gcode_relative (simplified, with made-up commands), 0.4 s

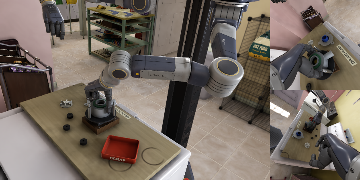R 480 -327 273, 0 0 -100, 22 98 0, 16, tips 17 25 107, 17 68 108, 6 43 74, -10 40 66, -22 39 60. L 503 0 107, 0 0 -100, -2 100 0, 69, tips 15 -4 124, 24 -88 126, 6 -88 125, -10 -41 57, -21 -41 52. Base. Camera 913 550 567, -64 -59 -49, -71 70 7

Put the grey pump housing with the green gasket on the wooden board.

T1 G91 G1 X0.4 Y10.9 Z-4.9 A0.2 B-0.1 C-3.5 S15.6
T2 G91 G1 X0.4 Y0.3 Z11.2 A0.0 B0.0 C0.0 S54.1
T2 M100 (ring) -0.9 -0.7 -0.3
T2 M100 (little) -0.3 -1.0 -1.8
